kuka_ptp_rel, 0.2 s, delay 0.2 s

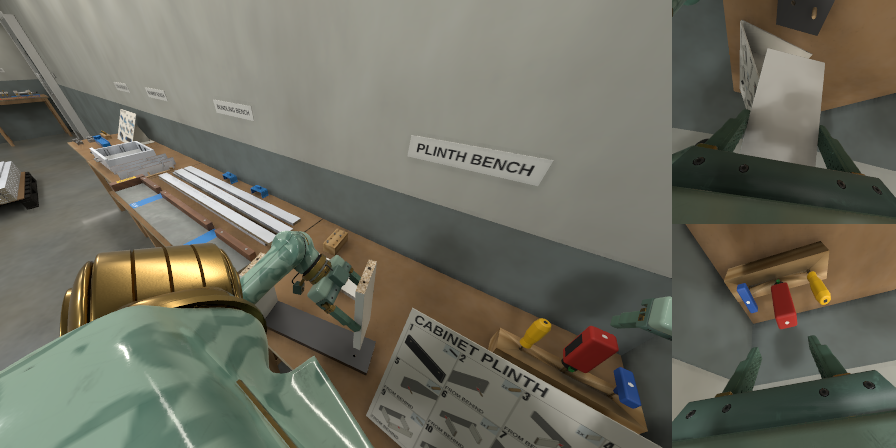R joints 49 -12 -5 80 36 -117 35, 629 -108 311, 52 13 -85, -25 97 0, 66. L joints -19 25 26 129 112 -102 -24, 312 270 229, 40 -70 -59, 87 49 1, 90. Torso joints 462. Base. Head 52 37. Camera 84 69 694, 49 63 -60, 79 -61 0

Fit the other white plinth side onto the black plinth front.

R: PTP_REL {A1 -0.02, A2 0.02, A3 -0.05, A4 -0.07, A5 -0.04, A6 0.11, A7 -0.02}
L: PTP_REL {A1 0.09, A2 -2.00, A3 -0.47, A4 -2.32, A5 -1.61, A6 0.23, A7 -3.25}
L: GRIP(79.4)
